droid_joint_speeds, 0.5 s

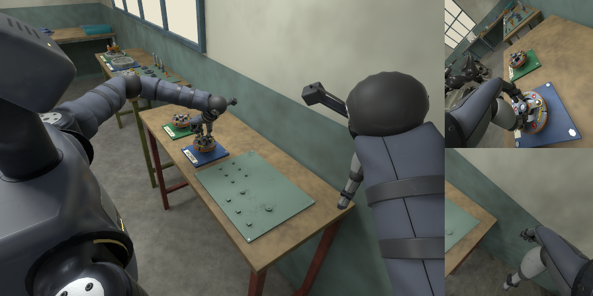R joints 99 60 -62 111 -101 98 -133, 506 -275 357, 0 0 -100, 100 0 0, 96, tips 15 -12 123, 21 106 124, 4 106 125, -13 107 122, -28 104 102. L joints 91 47 -105 87 66 -105 138, 553 387 85, 0 2 -100, 15 -99 -2, 31, tips 15 -24 124, 24 -70 125, 6 -69 125, -10 -40 66, -21 -39 60. Torso joints 706. Base. Camera 130 -389 672, 45 67 -60, 83 -56 0

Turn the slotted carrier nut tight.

[0.01, 0.00, -0.01, -0.01, 0.01, 0.00, 0.00, 0.00, 0.000, 0.000, 0.000, 0.000, 0.000, 0.000, 0.000, 0.000, 0.000, 0.000, 0.000, 0.000, 0.000, 0.000, 0.000, 0.11, -0.28, -0.27, -0.58, 0.66, -0.09, 0.63, 0.77, 0.000, -0.011, 0.002, 0.000, 0.011, 0.000, 0.000, 0.008, 0.000, 0.000, 0.000, 0.000, 0.000, 0.000, 0.000, -0.003, 0.000, 0.000, 0.000]
